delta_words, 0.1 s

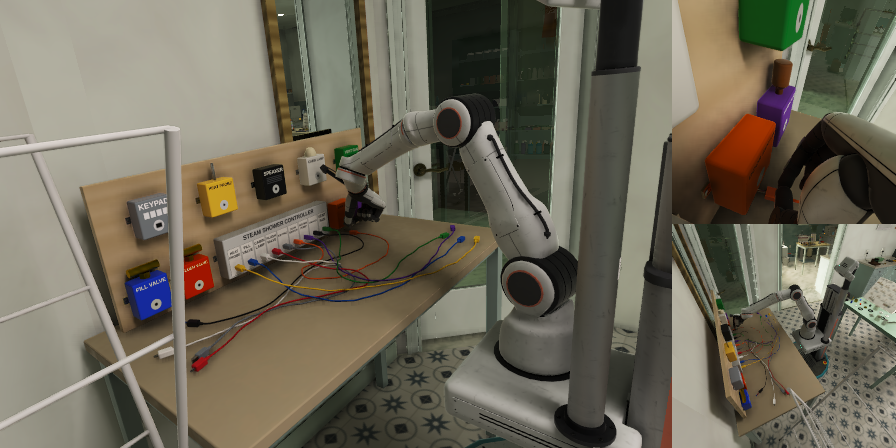R 16 447 1402, -32 91 27, 65 0 76, 0, tips 24 56 154, 27 73 156, 9 62 99, -14 57 89, -30 56 80. Base. Camera 485, -3 30 95, 99 10 0

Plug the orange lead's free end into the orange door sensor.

R left 3 away 3 open 1t500502499i500498499m500500499r499501498l500500499
